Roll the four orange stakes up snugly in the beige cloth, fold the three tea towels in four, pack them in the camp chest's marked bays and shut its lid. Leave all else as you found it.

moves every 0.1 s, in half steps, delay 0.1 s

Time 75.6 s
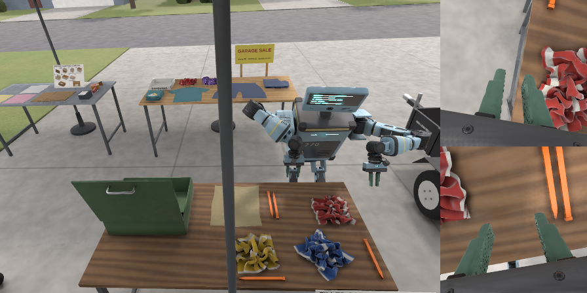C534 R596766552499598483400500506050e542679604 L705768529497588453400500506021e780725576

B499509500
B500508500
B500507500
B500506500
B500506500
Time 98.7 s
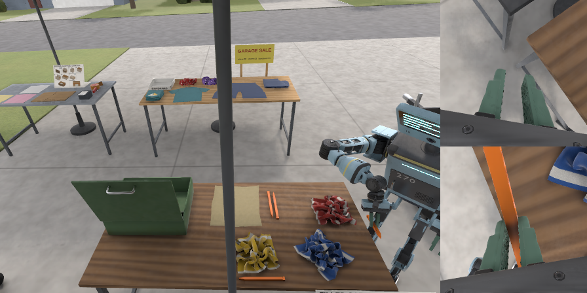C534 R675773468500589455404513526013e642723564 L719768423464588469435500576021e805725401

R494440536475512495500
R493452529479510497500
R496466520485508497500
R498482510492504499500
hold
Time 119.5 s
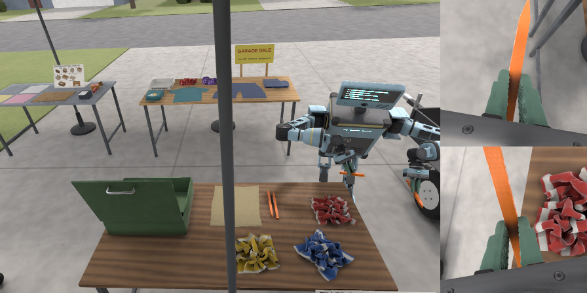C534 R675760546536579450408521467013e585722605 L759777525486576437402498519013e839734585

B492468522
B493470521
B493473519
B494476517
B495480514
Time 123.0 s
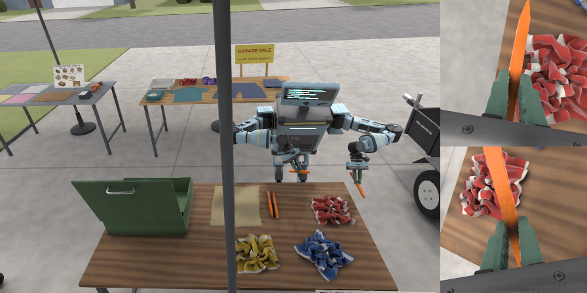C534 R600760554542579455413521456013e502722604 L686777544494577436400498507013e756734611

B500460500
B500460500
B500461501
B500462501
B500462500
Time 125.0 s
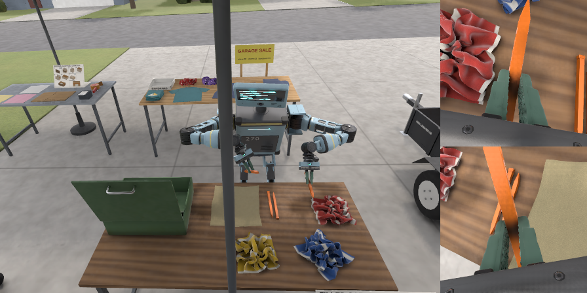C534 R534760558542579455413521456013e438722607 L620777548494577436400498506013e692734615

B500492499
B500495500
B500497500
hold
hold
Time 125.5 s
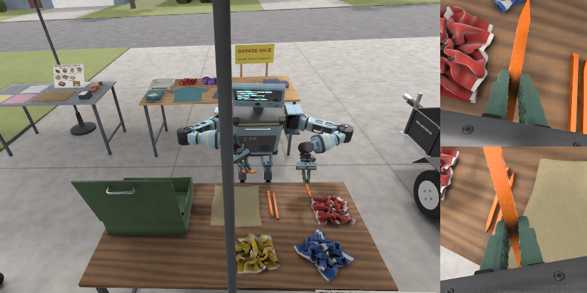C534 R530760558542579455413521456013e435722607 L616777548494577436400498506013e689734615

hold
R494504500503506500500 L492504499
R486508499507514502500 L482508500
R479514500511524501500 L470514499
R473516499514530501500 L462518498
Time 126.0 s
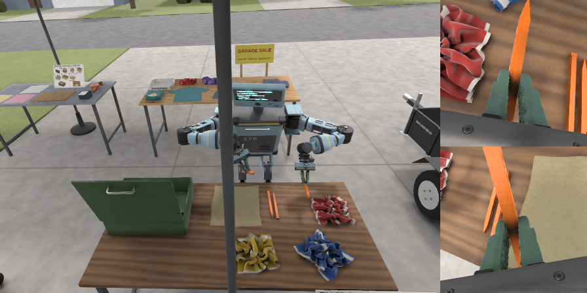C534 R528761558537581455409523466013e435721607 L613779548494577436400498506013e687735612

R470518499515532503500 L458520497
R470518499515532503500 L458520497
R472518501515532503500 L459520498500498500500
R472518501515532503500 L459518498
R472518501515534503500 L459518498e466506466
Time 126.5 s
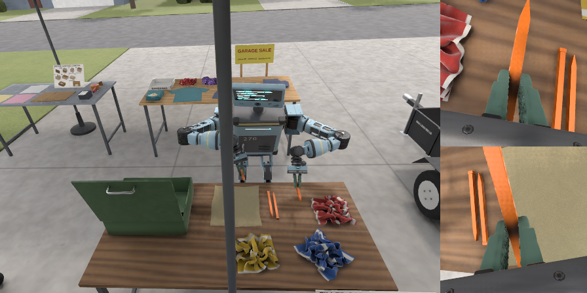C534 R521766558524587458403524495013e435721607 L603784547495577436400498506013e680738604

R472518501515534503500 L459520498
R472518501515532503500 L459518498
R472518501515532503500 L459520498
R472518501515532503500e503496497 L461518497
R473518502515532503500e503496497 L459520498
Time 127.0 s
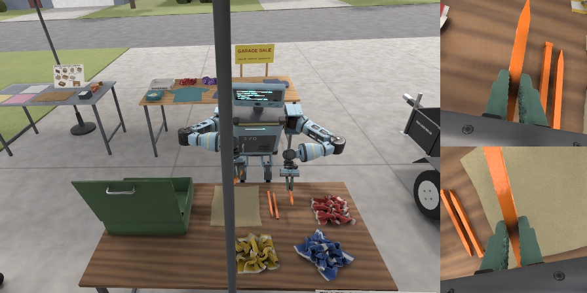C534 R513771559510593466406520529013e436722606 L592789546495577436400498505013e671741595

R473516502514532501500e502500499 L459520498500498500500
R473516502514532501500e502502499 L461518497
R474516501514532501500 L465520499
R480516501514532501500 L469520500
R487518500514532498500 L476522500
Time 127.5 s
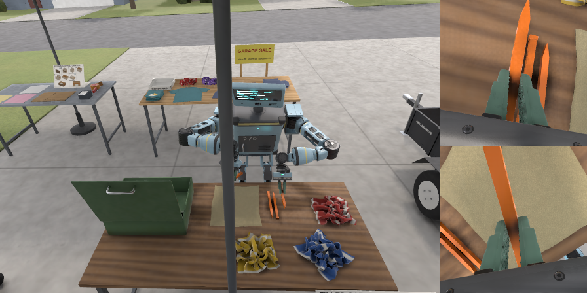C534 R506775559500597477419513558013e437722606 L581794546496577436400498504013e660745589

R492516499513534497500 L479522500
R492514499511534498500 L482524500
R493514498510534497500 L486524502e484508493
R496516498510534497500 L486522502
R496516498512534495500 L484522500
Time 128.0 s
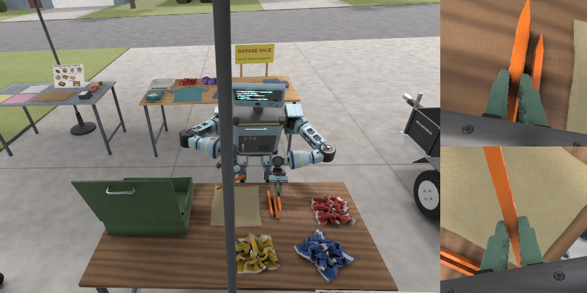C534 R503780559497600490445507583013e439725603 L576801546495577436400498504013e654750586

R496514498512534495500 L484524500
R496512498510532497500e503502497 L486524502
R496510498509526498500e503500497 L490518501
R497508500506518498500e502502499 L493514501
R500504500503510497500
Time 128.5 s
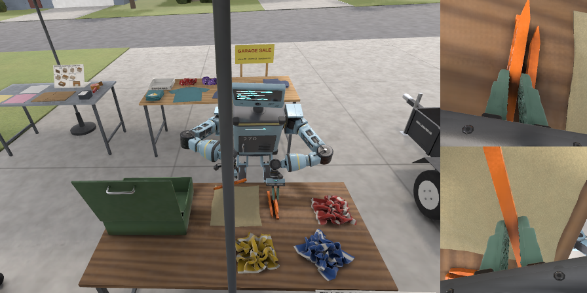C534 R502784559499600500469500595013e440726603 L572807546496577436400498504013e650753586

R500500500
R500500500500500500500 L500500500
hold
hold
L500506500
L500512500
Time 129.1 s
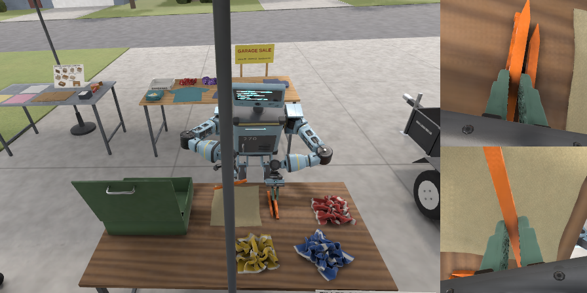C534 R502784559500600500470500595013e440726603 L572808546495577436400498504013e650754586

L503514500499498498500
L503512500
hold
L500502500
hold
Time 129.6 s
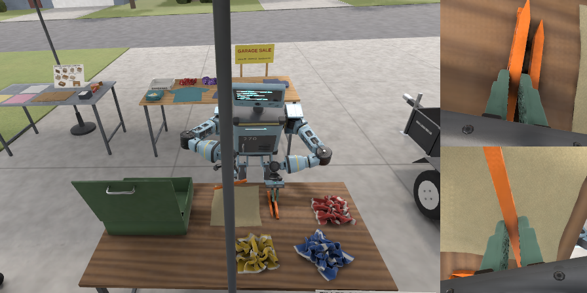C534 R502784559500600500470500595013e440726603 L572810546497577436400498504013e650755586

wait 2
L500504500
L500506500
L500508500
L500506500
L500506500
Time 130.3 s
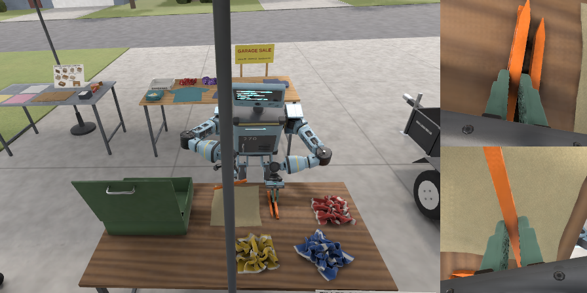C534 R502784559500600500470500595013e440726603 L573812546497577436400498503013e650756586

L500508500
L501508502
L500500500
hold
hold
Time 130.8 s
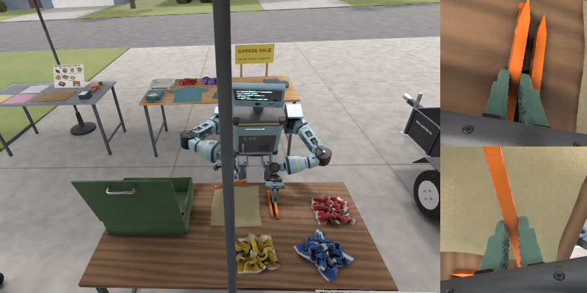C534 R502784559500600500470500595013e440726603 L572812546497577436400498503013e650757586

hold
hold
hold
L500500500500500500510
L500500500500500500509
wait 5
R503500500500504500500 L501492502
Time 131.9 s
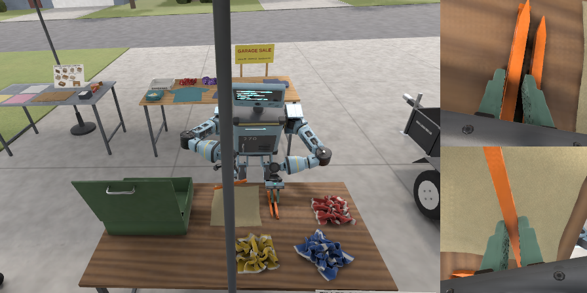C534 R502784559500600500470500595013e440726603 L572812546497577436400498504022e649757586

R504500499500510500500 L501478502
R507500499500516500500 L500462500
R510500499500524500500 L499452498
R514500498500528500500 L507450499503502497500
R519502497500530500500 L518456503505506496500
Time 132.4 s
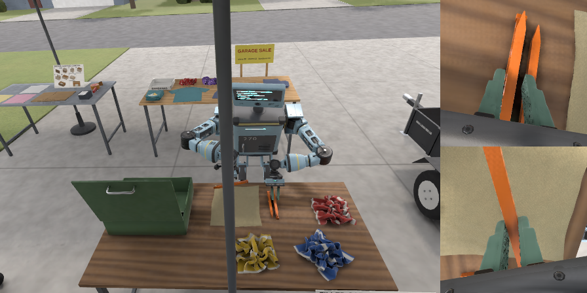C534 R504784558500600500485500599013e442726601 L573804546496577436400499504022e651752586

R526504496500534500500 L532464504506512492500
R532506494500536500500 L544474505509518489500e544460515
R533508493500536500500 L551478504511520488500
R533508490500536500500 L553480507511520485500
R533508490500536500500 L553478507511520485500
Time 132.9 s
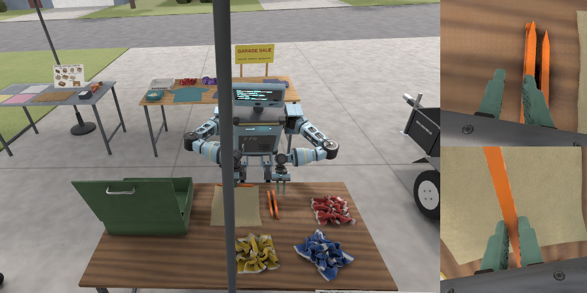C534 R511785557500600500514500599013e446726598 L582796547495581442401505516022e660744589

R533506490499536498500 L551478507511520488500
R533508493499536498500 L552478505511518488500
R533508493500536500500 L553480507511518485500
R535508491500536500500 L553478507511520485500
R536508490500536500500e534496484 L551480507512520487500e535470528
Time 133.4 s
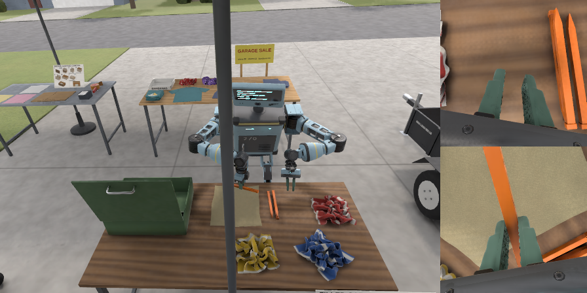C534 R520787554500600500547500589013e454728593 L596790549496587451408516535022e672737596

R539510490500536500500 L551480507511520488500
R542510490500536500500 L549482505511520488500
R546514492500536500500 L545484506512520490500
R549516490500536500500 L542486506513520491500
R552518490500536500500 L541486505512520492500
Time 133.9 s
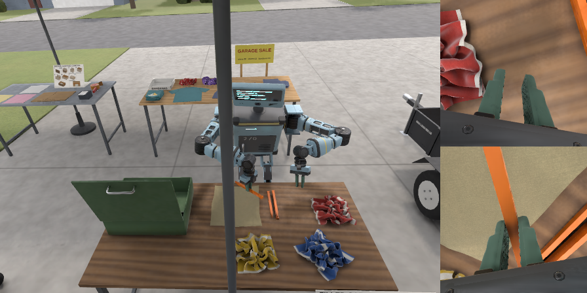C534 R532791551500600500576500565013e467729588 L610785551497592462420521556022e682730605

R555516490498536501500 L541488505512520492500
R557518490497536500500 L539488506513520491500
R556518489499536498500 L539488506515520493500
R556518489502536499500 L539488506513520494500
R556518489500536500500 L539488506512522492500
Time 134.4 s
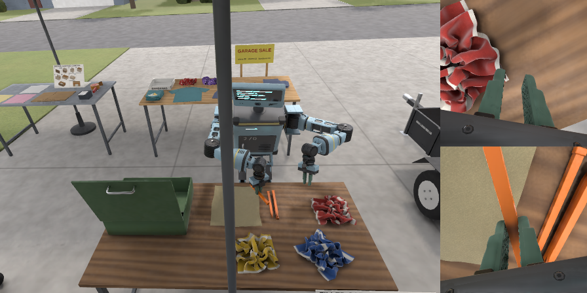C534 R547796548500600500593500536013e482732584 L621781553497596474433518572022e686728611

R556520492500536500500 L539488506512522492500
R552522493499536498500 L538490504513520494500
R544530494499530498500 L530494504510518494500
R536540496500522500500 L521498503507514496500
R526540499500516500500 L514500501506512498500
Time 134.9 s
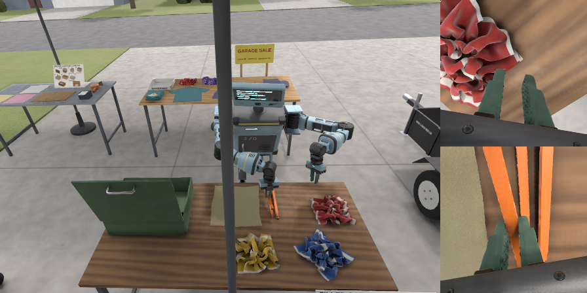C534 R561803546500600500600500505013e496737584 L630779554499599484449514585022e688728614

R517530498500512500500 L508500501503508497500
R510518499500506500500 L503500500502504499500
hold
R500500500
hold
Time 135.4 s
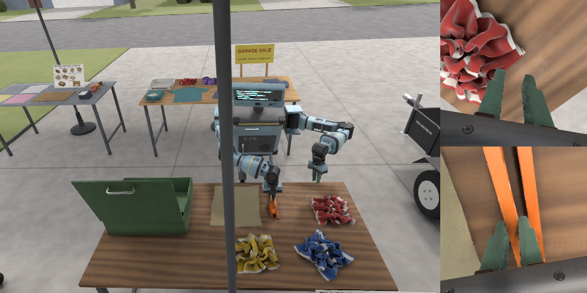C534 R564808546500600500600500498013e499740584 L632779554499599486454512588022e688728614

R500500500500502500500
R497504500
R494510500500504500500
R494514500500504500500
R496516501500504500500
R498512501
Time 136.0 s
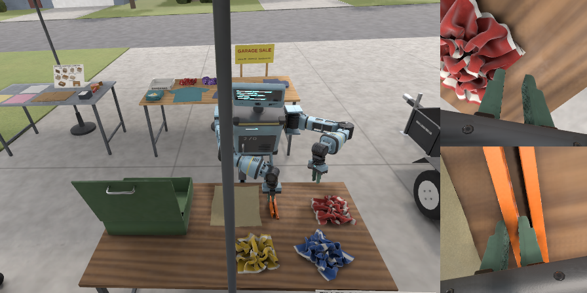C534 R563810546500600500600500495013e499741584 L632779554500599486454512588022e688728614

hold
hold
R500500500
R500502500
R500504500
R500506500
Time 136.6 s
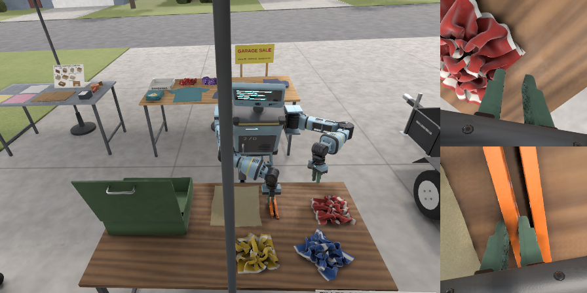C534 R563812546500600500600500494013e499742584 L632779554499599486454512588022e688728614

R500508500
R500508500
R500506500
R500506500
R500506500
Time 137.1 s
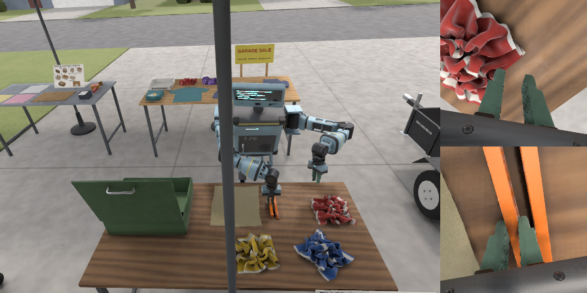C534 R563814546500600500600500494013e499743584 L632779554499599486454512588022e688728614

R500506500
R500500500
hold
hold
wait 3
R500500500500500500510
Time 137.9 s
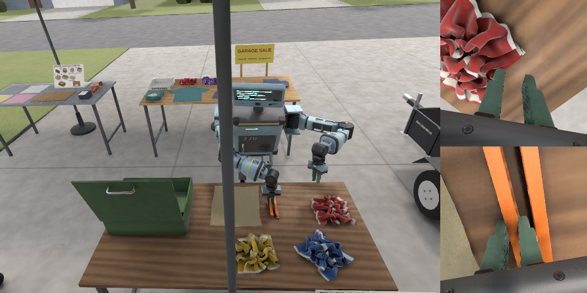C534 R563814546500600500600500494013e499743584 L632779554499599486454512588022e688728614

R502500499500500500506
hold
R500500500
hold
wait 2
R500494500
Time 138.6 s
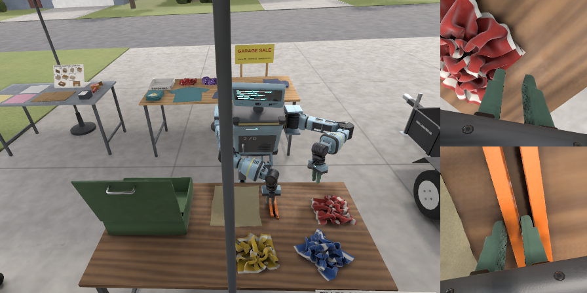C534 R563814546500600500600500494019e499743584 L632779554499599486454512588022e688728614

R500486500
R500478500
R500474500
R500476500
R500480500
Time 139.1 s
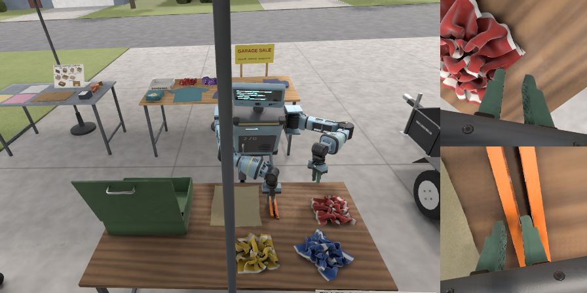C534 R563809546500600500600500494019e498740584 L632779554499599486454512588022e688728614

R500488500
hold
hold
R506500500500500500540
R511500501500500500540
R515500505500500500540
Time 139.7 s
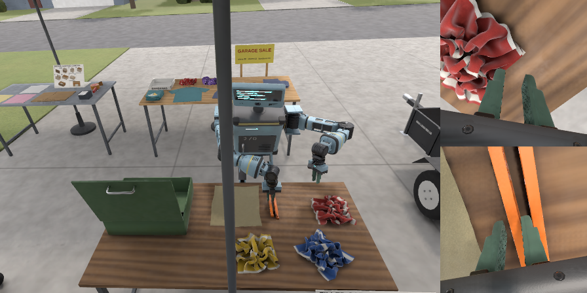C534 R564807546500600500600500494031e499740584 L632779554500599486454512588022e688728614

R516500510500500500527
R509500508
hold
R500500500
hold
hold
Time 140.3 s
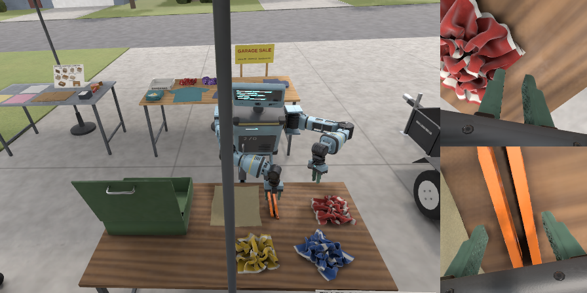C534 R566807547500600500600500494066e501740584 L632779554500599486454512588022e688728614

R502506496
R502514493
R501522492
R502528490
R502534493
R500534497
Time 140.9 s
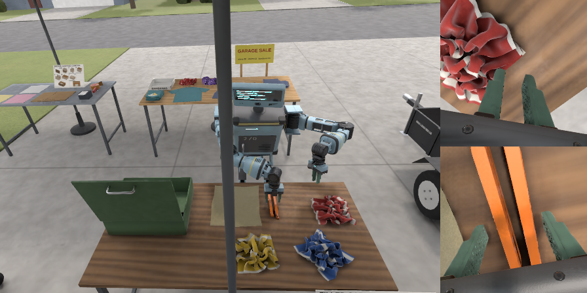C534 R567812545500600500600500494066e503742585 L632779554500599486454512588022e688728614

R500526500
R500518500
R500510500
hold
hold
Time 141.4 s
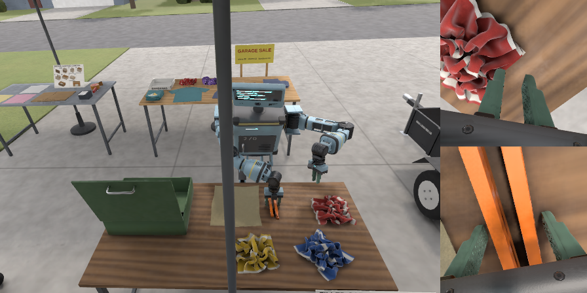C534 R567818545500600500600500494066e504746585 L632779554499599486454512588022e688728614

R500500500500500500497
R500500500500500500496
R500500500500500500497
hold
R500500500500500500497
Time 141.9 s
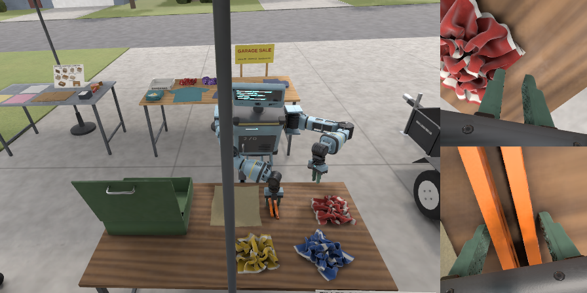C534 R567818545500600500600500494059e504746585 L632779554499599486454512588022e688728614

hold
R500500500500500500497
hold
R500500500500500500497
hold
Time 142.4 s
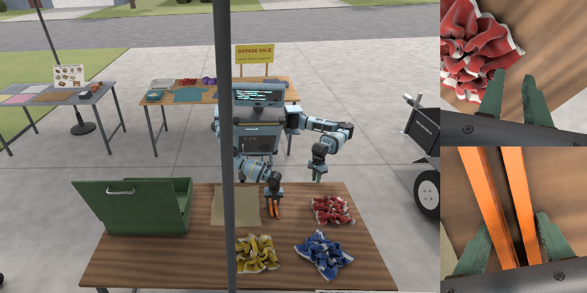C534 R567818545500600500600500494050e504746585 L632779554499599486454512588022e688728614

R500500500500500500497
hold
R500500500500500500497
hold
R500500500500500500497
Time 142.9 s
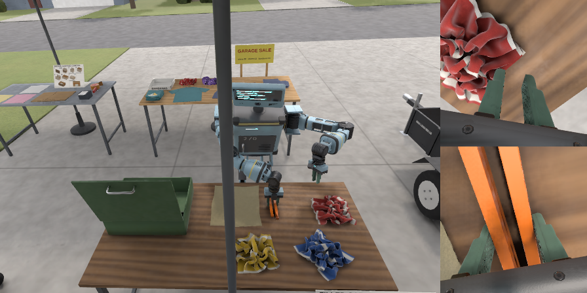C534 R567818545500600500600500494044e504746585 L632779554499599486454512588022e688728614

hold
R500500500500500500497
hold
R500500500500500500497
hold
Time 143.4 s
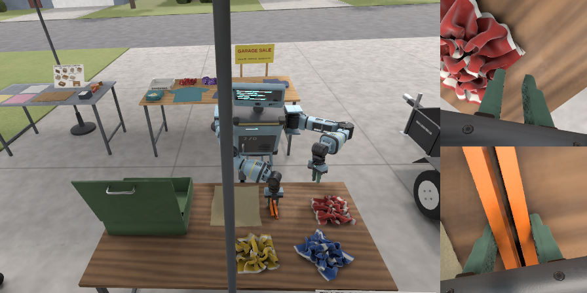C534 R567818545500600500600500494035e504746585 L632779554499599486454512588022e688728614

R500500500500500500497
hold
R500500500500500500497
hold
R500500500500500500497
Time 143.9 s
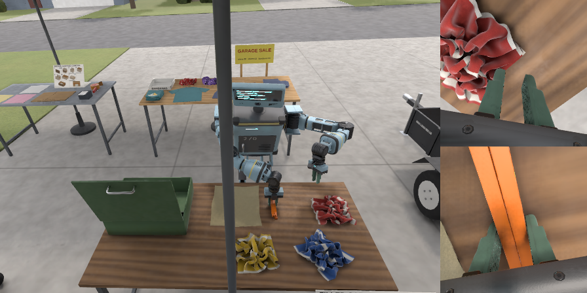C534 R567818545500600500600500494029e504746585 L632779554499599486454512588022e688728614

hold
hold
hold
hold
hold
hold
hold
hold
hold
hold
hold
hold
hold
hold
hold
hold
hold
hold
hold
hold
hold
hold
hold
hold
hold
hold
hold
hold
R500500500500500500472
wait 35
R497490500500498500500
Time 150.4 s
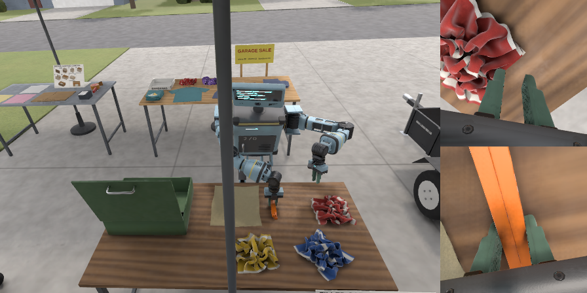C534 R567818545500600500600500494027e504746585 L632779554499599486454512588022e688728614

R496480501500496500500
R490468501500492500500
R487462500500490500500
R480468501500486500500
R477480507500480500500
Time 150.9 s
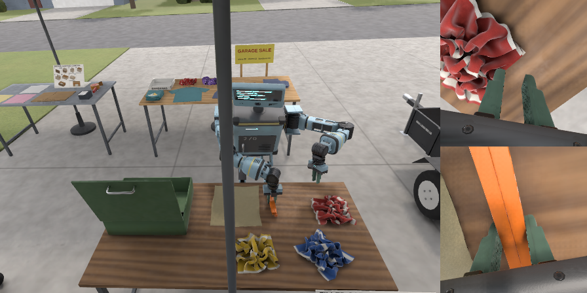C534 R564811545500600500600500503027e499741584 L632779554499599486454512588022e688728614

R470488508500474500500
R467494510500470500500
R464498510500468500500
R464500510500470500500
R464498510500470500500
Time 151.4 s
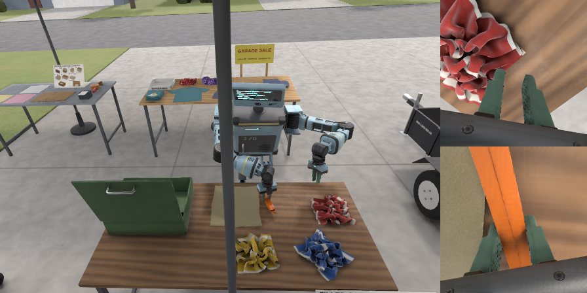C534 R555809548500600500596500529027e489740584 L632779554499599486454512588022e688728614

R464498510500470500500
R464498510500470500500
R464498510500470500500
R465498509500470500500
R465500509501470502500
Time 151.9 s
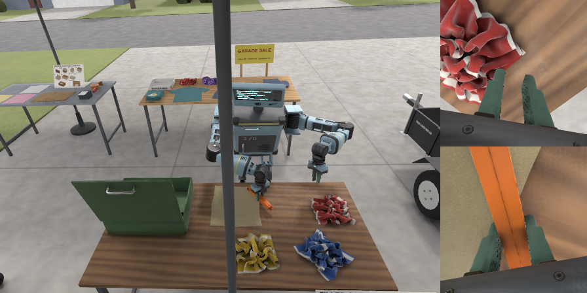C534 R545809551501600499583500555027e478739585 L632779554499599486454512588022e688728614

R464500510501470502500
R465498511500468500500
R464498510500470500500
R464498510500470500500
R464498510500470500500
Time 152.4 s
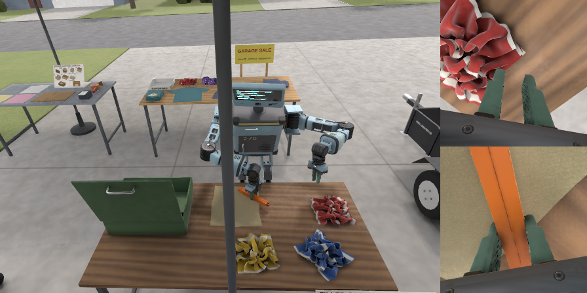C534 R535809554500600500564500577027e468738587 L632779554499599486454512588022e688728614

R467498510500470500500
R467498510500470500500
R465498509500470500500e468488512
R464498510500470500500
R464498510500470500500
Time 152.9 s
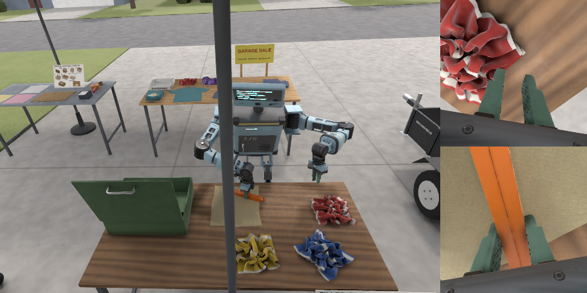C534 R526808556500600500539500592027e459736591 L632779554499599486454512588022e688728614

R464500510500470500500
R462502508500470500500
R461506507500470500500
R460510503500472500500
R467510502501478502500
